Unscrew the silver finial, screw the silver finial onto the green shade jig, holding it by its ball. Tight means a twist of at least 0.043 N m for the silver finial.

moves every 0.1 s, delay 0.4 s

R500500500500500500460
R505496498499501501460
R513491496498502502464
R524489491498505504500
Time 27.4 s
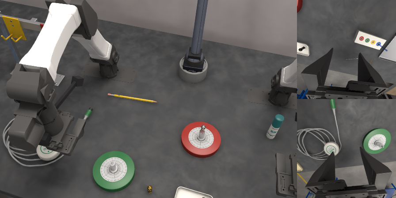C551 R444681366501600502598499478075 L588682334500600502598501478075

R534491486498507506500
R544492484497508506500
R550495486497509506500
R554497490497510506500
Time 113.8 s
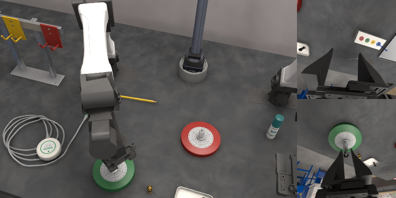C551 R474689348516596477571505570025 L588682334500600502598501478075

R501501499500460501500
R500500500501482500500
R500500500501496500496
hold
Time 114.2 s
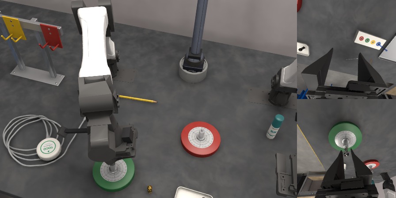C551 R475689348524597496490507599024 L588682334500600502598501478075

hold
R500499500500525499500
R501498501499550498500
R499498502499563497500
R500498502499564497500
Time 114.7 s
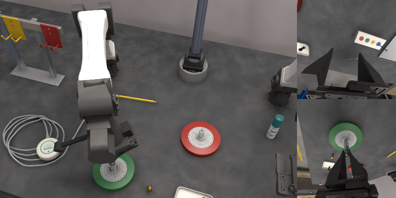C551 R475689347524597502465507594013 L588682334500600502598501478075

R501498503499564497500
R501498503499564496500
R501499503499564496500
R502499503500565496500
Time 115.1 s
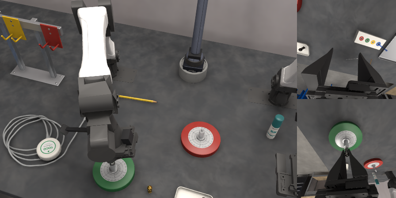C551 R475689347524596488518507598013 L588682334500600502598501478075

R502501502500564497500
R503502502501565497500
R503502502501565497500
R503501501501564497500
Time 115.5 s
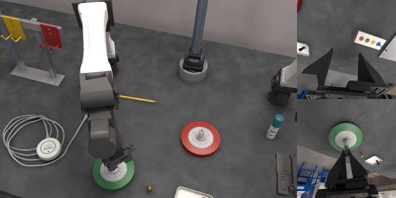C551 R475689348510596472588505547013 L588682334500600502598501478075

R503501501501564497500
R503501500501564497500
R502500500501564497500
R501500499501560497500
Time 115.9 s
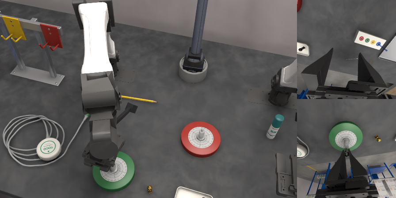C551 R475689348489596473592500461013 L588682334500600502598501478075

R500500499501540498500
R501500499500515499512
R502499499499481501500
R501498500499454503500
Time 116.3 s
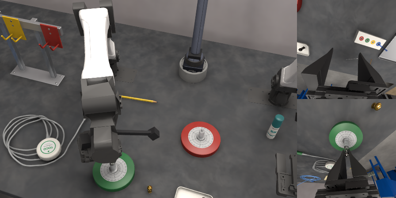C551 R475689349476597490528497404013 L588682334500600502598501478075

R498497502499439503500
R497495502499435503500
R498495500498434503500
R498496499498435503500
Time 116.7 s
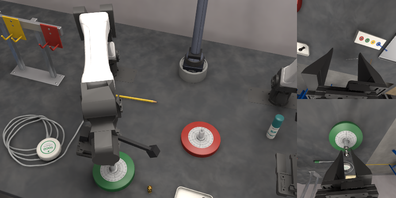C551 R476689348476597498497497400025 L588682334500600502598501478075

R499497499499435503500
R499497499499434503500
R499498498499435503500
R498499499500436503500
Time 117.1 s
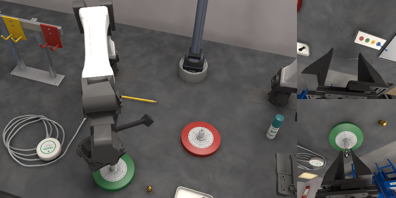C551 R475690348483596477578499438025 L588682334500600502598501478075

R498499498500436503500
R499498498500436502500
R500498496499436502500
R501500497500436502500
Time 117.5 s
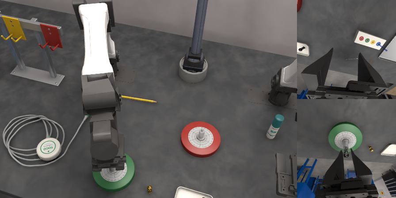C551 R475690348504596472597503523025 L588682334500600502598501478075

R501502498501436503500
R501502498501440503493
R501501499500460501500
R501501499500487500488
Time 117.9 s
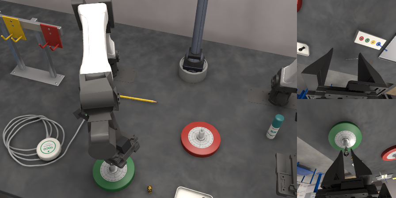C551 R474689348521596482544507590025 L588682334500600502598501478075

R501500500500521499500
R500499501499547498496
R499499502499561497500
R499500503499565497500
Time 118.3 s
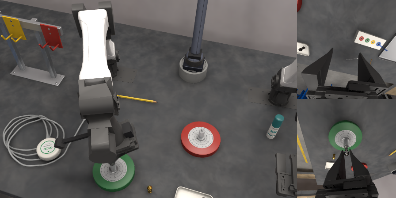C551 R475689347524597501469507595018 L588682334500600502598501478075

R500500503500565497500
R500500503500565497500
R500501503500564496500
R501501503500564496500
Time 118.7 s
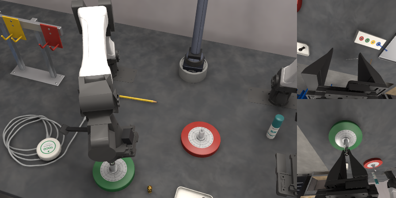C551 R475688347524596488518508598013 L588682334500600502598501478075

R502502503501564497500
R502503503501565497500
R503503502501565497500
R503503501502564497500
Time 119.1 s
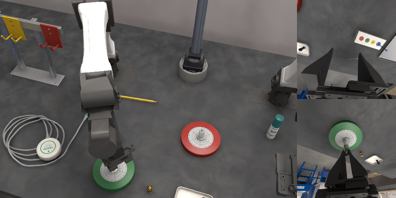C551 R475688348510595472588505547013 L588682334500600502598501478075

R503503501502564497500
R504503501501564497500
R503502500500565496500
R501502499501560496500
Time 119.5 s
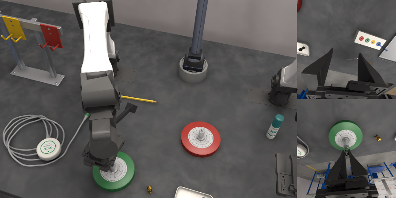C551 R475689348489595472592500462013 L588682334500600502598501478075

R500502499501541497500
R501502500500515499512
R502501500500481501500
R501500501499454502500
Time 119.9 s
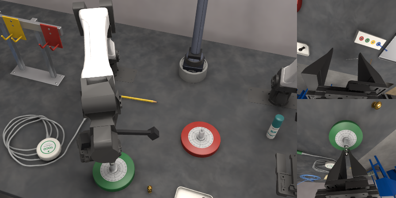C551 R475689348476596490528497404013 L588682334500600502598501478075

R499497502499439503500
R498494502498435503500
R498494499498434502500
R499496499498434503500
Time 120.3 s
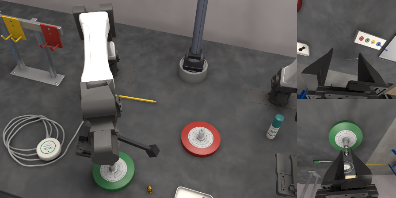C551 R475689348475597496504497400025 L588682334500600502598501478075

R500497499499435503500
R499498499499435503500
R499499498499435503500
R499500498499435503500
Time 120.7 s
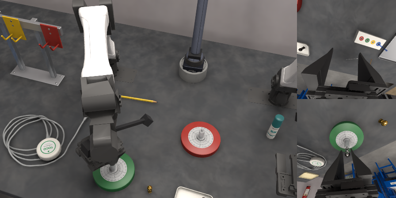C551 R475689349484596477578499438025 L588682334500600502598501478075

R499499497499435503500
R499498498500436503500
R500498497500436503500
R500500496500436502500
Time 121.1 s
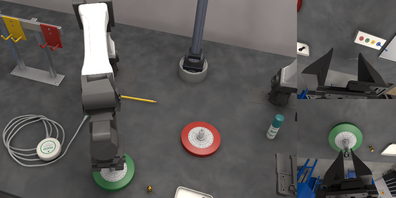C551 R475690348504596472598503522025 L588682334500600502598501478075

R501503498501435502500
R501503499501440503486
R501502499500460502500
R499500499500482500500
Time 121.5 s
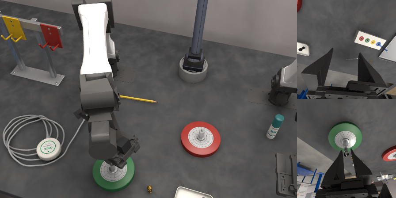C551 R475689348521596482544507589025 L588682334500600502598501478075

R500500499500495500496
hold
hold
hold
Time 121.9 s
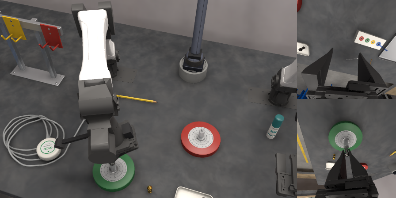C551 R475689347524597500473507596013 L588682334500600502598501478075

hold
R498499500500525499500
R497498500499550498500
R499498502499563497500
R500499503499564497500
R500499503500565497500
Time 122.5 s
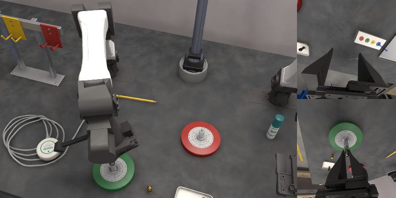C551 R475689347524597502465507594013 L588682334500600502598501478075

R500499504500565497500
R501499504500564497500
R501500504500565497500
R501501503501565497500
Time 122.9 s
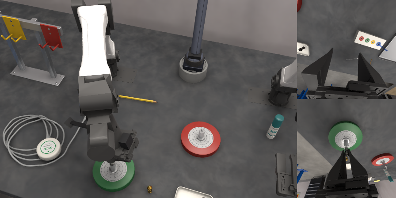C551 R475689347524596486529507596013 L588682334500600502598501478075

R501502503501564497500
R502501502501563497500
R502501502501564498500
R502501502501565497500
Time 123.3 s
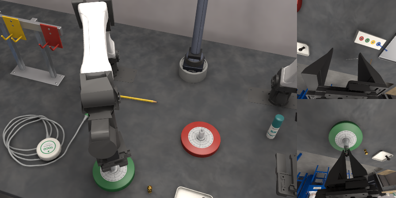C551 R475689348505595470596503527013 L588682334500600502598501478075

R502501501501565497500
R501500500502564497500
R500500500502560496500
R501500500501541497500
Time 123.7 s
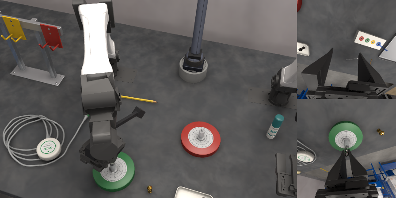C551 R475689348485596475582498442013 L588682334500600502598501478075

R501499500500516499512
R501498500499481501500
R501497500499454503500
R498496502499439503500
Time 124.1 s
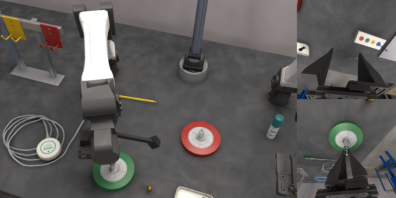C551 R475690349476597495509497400013 L588682334500600502598501478075

R497495502499435503500
R498495501498434503500
R499496499498435503500
R499497499499435503500
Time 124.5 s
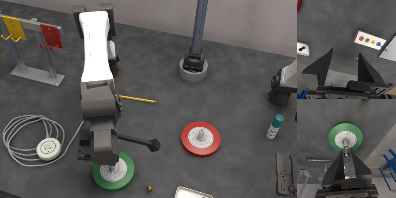C551 R476690348476597491522497403025 L588682334500600502598501478075

R499498499499435503500
R499499499499435503500
R499500498499435503500
R499499497499435503500
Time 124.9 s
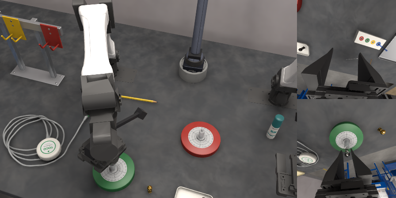C551 R475689349488596474590499457025 L588682334500600502598501478075

R499499498500435503500
R500499497500436503500
R500500496500436502500
R501502498500437503500
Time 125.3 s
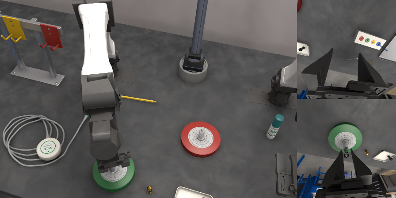C551 R475690348506596472594503533025 L588682334500600502598501478075

R501502498501440503493
R501502499501460502500
R501501498500486500492
R501500500500520499500
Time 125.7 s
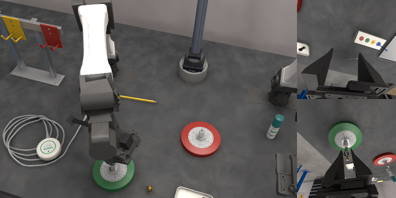C551 R475689347523596487523507597025 L588682334500600502598501478075

R501499501499547498496
R499499502499561497500
R499499502499565496500
R499500502499565496500
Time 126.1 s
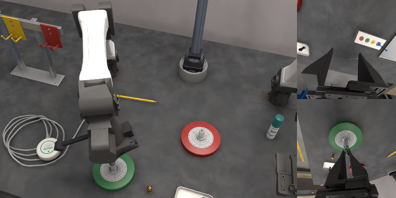C551 R475689347524597501468507594013 L588682334500600502598501478075

R500500503499565496500
R500500503500565497500
R501501503500564497500
R501502503500564497500
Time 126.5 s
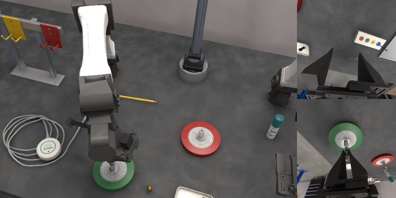C551 R475689347522596483539507592013 L588682334500600502598501478075

R501503503501564497500
R502503502501564497500
R502502501502564497500
R503502501501564497500
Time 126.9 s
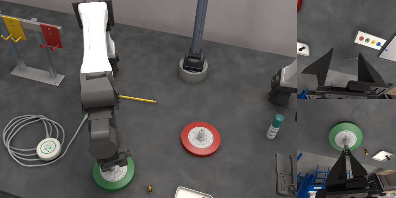C551 R475689348505595470596503526013 L588682334500600502598501478075

R503501500501564497500
R502501499501565497500
R500501499501561496500
R500500499500541497500
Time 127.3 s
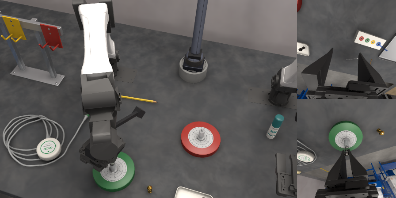C551 R475689348485596476582498442013 L588682334500600502598501478075

R501500499500515499512
R501499500500481501500
R500498500499454503500
R497498501499439503500
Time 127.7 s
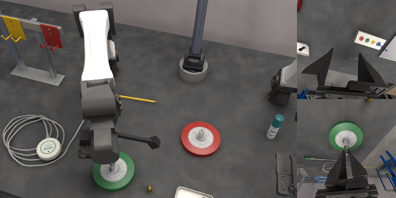C551 R475690348476597495508497400013 L588682334500600502598501478075

R496496502499435503500
R498495501499434503500
R498495500498434503500
R499497499498435503500
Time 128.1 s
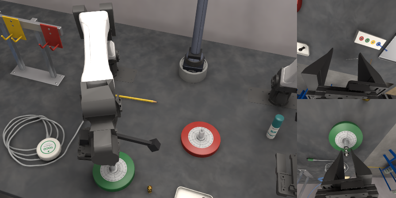C551 R476690348476597491523497403025 L588682334500600502598501478075

R499498499498435503500
R499499498499435503500
R499499497500435503500
R499499497500435503500
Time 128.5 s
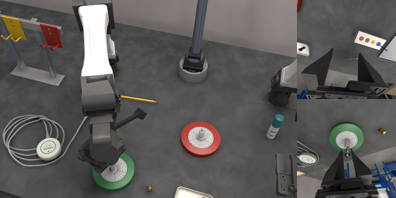C551 R474690349488596475590500457025 L588682334500600502598501478075

R499499496500436503500
R500501496500436503500
R501502497500435503500
R502502499501436502500
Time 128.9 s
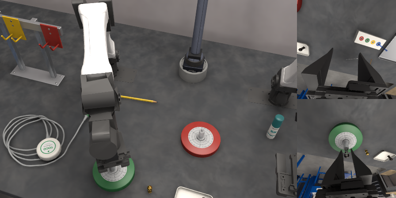C551 R474690348509596473590504543025 L588682334500600502598501478075

R502501499501440502486
R501501498500460501500
R500501499500482500500
R500501499500495500496
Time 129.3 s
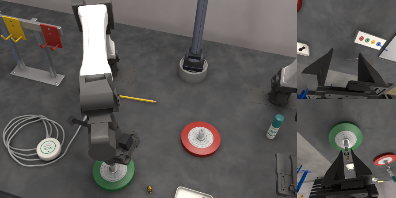C551 R474689347523596487523507597025 L588682334500600502598501478075

hold
hold
R500500500500525499500
R500499502500550498500
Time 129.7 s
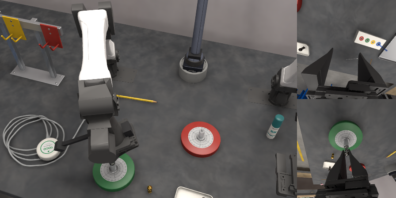C551 R475689347524597501466507594013 L588682334500600502598501478075

R499499503499564497500
R499500503499564497500
R499500503500564497500
R499501503500564496500
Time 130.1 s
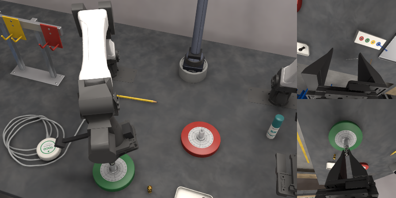C551 R475689347525597496485507599013 L588682334500600502598501478075

R500501504500565496500
R501501504501564497500
R501502503502564497500
R501503503502564497500
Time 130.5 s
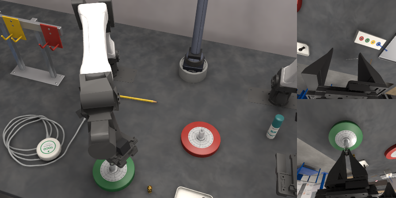C551 R475689347517596476567506574013 L588682334500600502598501478075

R502503503502565497500
R502502502501564497500
R503502502501564497500
R503502501501564497500
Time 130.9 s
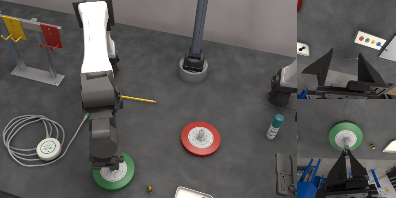C551 R475689348497595470600501494013 L588682334500600502598501478075

R502502500501565496500
R501502499501560496500
R501502499501540497500
R501501499501515498512
